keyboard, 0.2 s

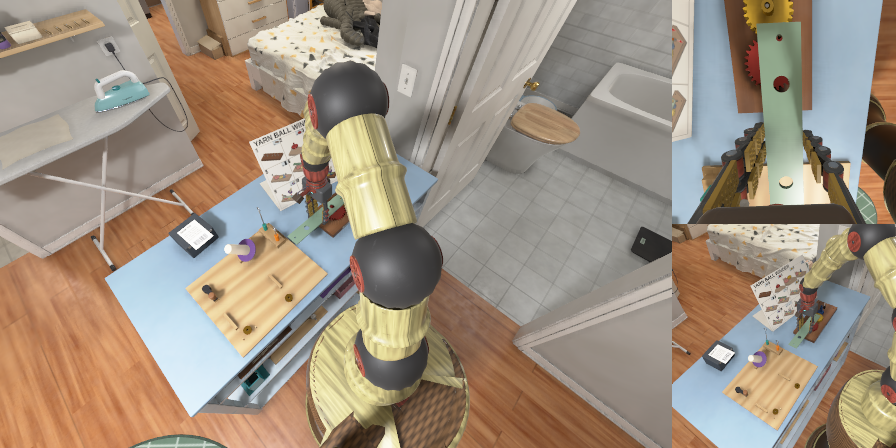R -60 843 607, -1 100 -1, 74 0 -67, 47. Base. Camera 967, 0 83 56, 100 0 0

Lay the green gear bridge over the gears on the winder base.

> d30 r4 w39 x9
